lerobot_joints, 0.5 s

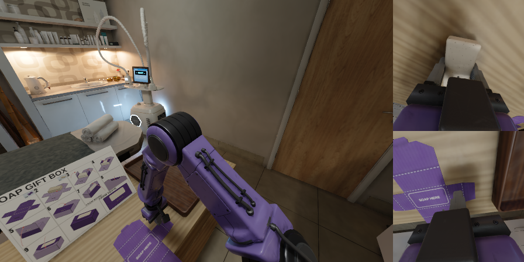R joints 131 -3 1 107 10 -28 2, 472 -229 50, 0 0 -100, 8 -100 0, 0. L joints 98 20 11 41 2 -68 35, 638 403 28, 0 0 -100, 45 -89 0, 60. Torso joints 707. Base. Camera 110 -68 709, 57 -66 -49, -76 -65 0
{"right_j1.pos": 131.4, "right_j2.pos": -3.0, "right_j3.pos": 0.9, "right_j4.pos": 107.1, "right_j5.pos": 10.3, "right_j6.pos": -28.1, "right_j7.pos": 2.3, "right_grip.pos": 0, "left_j1.pos": 98.0, "left_j2.pos": 20.5, "left_j3.pos": 10.9, "left_j4.pos": 41.1, "left_j5.pos": 2.2, "left_j6.pos": -67.5, "left_j7.pos": 35.3, "left_grip.pos": 64, "t1.pos": 707.3, "forward.pos": 0.0, "left.pos": 0.0, "turn_left.pos": 0.0}

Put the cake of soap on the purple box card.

{"right_j1.pos": 131.4, "right_j2.pos": -3.0, "right_j3.pos": 0.9, "right_j4.pos": 107.1, "right_j5.pos": 10.3, "right_j6.pos": -28.1, "right_j7.pos": 2.3, "right_grip.pos": 0, "left_j1.pos": 116.4, "left_j2.pos": 16.8, "left_j3.pos": 11.8, "left_j4.pos": 69.9, "left_j5.pos": -8.8, "left_j6.pos": -57.9, "left_j7.pos": 27.1, "left_grip.pos": 53, "t1.pos": 707.2, "forward.pos": 0.0, "left.pos": 0.0, "turn_left.pos": 0.0}
